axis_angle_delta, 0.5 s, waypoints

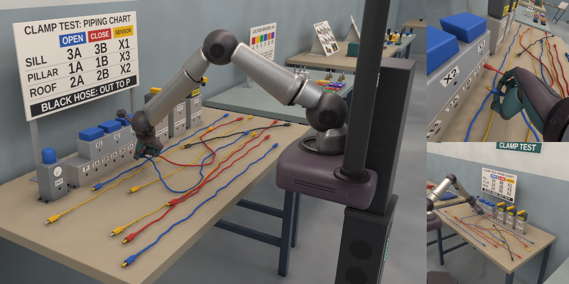R 692 58 40, 40 3 -92, 5 -100 -2, 4, tips 19 33 106, 19 58 108, 6 46 62, -11 43 55, -22 42 50. Base. Camera -234 1180 671, 46 -81 -37, -87 -50 2

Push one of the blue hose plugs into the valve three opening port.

position: 2.1 -3.1 -1.6; rotation: -0.10 0.63 -0.77 2.7; gripper: 0.0; thumb: 0.0 0.7 -0.4; index: 0.1 -0.7 -0.4; middle: 0.0 -0.1 0.1; ring: 0.0 0.0 0.1; little: 0.1 0.0 0.0
base: 0.0 0.0 0.0
